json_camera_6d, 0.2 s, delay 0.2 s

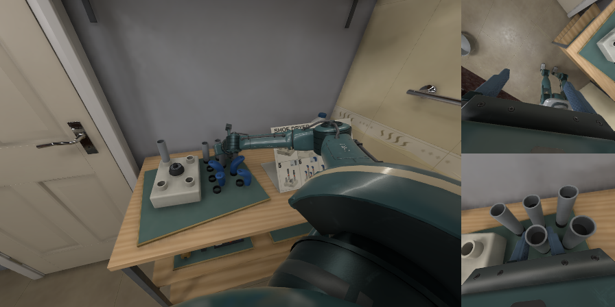R -44 -14 768, -28 11 96, 93 -21 29, 34. L -510 40 37, 0 81 58, 75 -38 53, 110. Base. Head -41 36. Camera 550, 0 -81 -58
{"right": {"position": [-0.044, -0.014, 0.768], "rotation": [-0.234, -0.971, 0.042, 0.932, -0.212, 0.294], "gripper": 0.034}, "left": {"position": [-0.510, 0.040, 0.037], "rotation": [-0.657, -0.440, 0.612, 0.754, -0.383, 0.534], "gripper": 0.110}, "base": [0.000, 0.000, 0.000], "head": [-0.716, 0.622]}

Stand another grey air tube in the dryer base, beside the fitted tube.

{"right": {"position": [-0.066, -0.055, 0.729], "rotation": [-0.247, -0.968, 0.036, 0.923, -0.224, 0.313], "gripper": 0.028}, "left": {"position": [-0.510, 0.040, 0.037], "rotation": [-0.656, -0.440, 0.612, 0.754, -0.383, 0.533], "gripper": 0.110}, "base": [0.000, 0.000, 0.000], "head": [-0.715, 0.622]}
